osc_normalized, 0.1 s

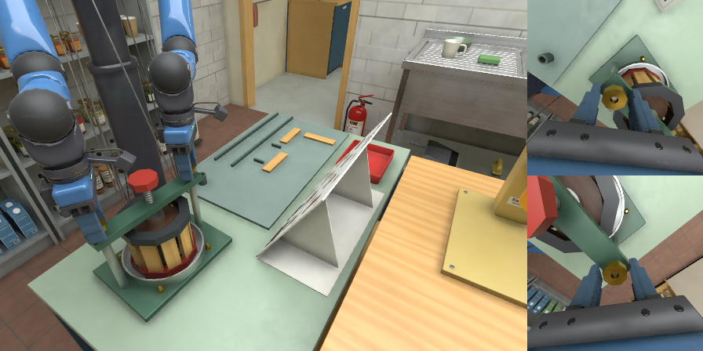R 669 -233 1009, 0 0 -100, 98 -18 0, 43. L 596 -18 1008, 0 0 -100, 84 -55 0, 43. Base. Camera 1174 -204 1420, -66 45 -60, 57 82 -1

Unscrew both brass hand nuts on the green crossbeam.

[-0.002, 0.000, 0.002, -0.002, 0.005, -0.306, 0.08, -0.001, 0.006, -0.004, 0.000, 0.001, -0.302, 0.08, 0.000, 0.000, 0.000]
